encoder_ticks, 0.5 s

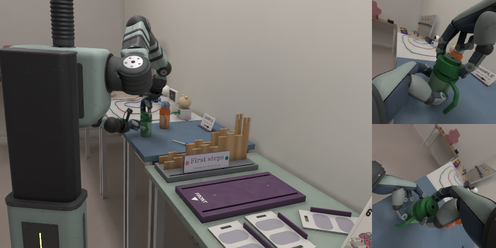R joints 123 -11 -23 95 -42 6 -21, 571 -164 106, 0 0 -100, 83 55 0, 47, tips 12 8 105, 20 68 105, 5 68 105, -8 36 47. L joints 74 -1 50 74 -23 51 -1, 567 -158 45, 38 -86 -34, -91 -41 0, 47, tips 12 -10 104, 20 -70 105, 5 -69 105, -9 -36 47. Torso joints 754. Base. Camera -948 -431 516, 96 5 -28, 7 -100 5
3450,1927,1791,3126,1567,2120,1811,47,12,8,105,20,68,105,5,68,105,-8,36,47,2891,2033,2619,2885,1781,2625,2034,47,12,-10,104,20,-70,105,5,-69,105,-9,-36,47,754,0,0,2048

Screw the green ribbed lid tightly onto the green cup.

3513,1890,2135,3183,2295,2064,2474,32,15,35,99,19,54,103,5,55,102,-8,36,47,2891,2034,2622,2885,1785,2624,2035,32,15,-39,97,19,-54,103,4,-53,101,-9,-36,47,753,0,0,2048
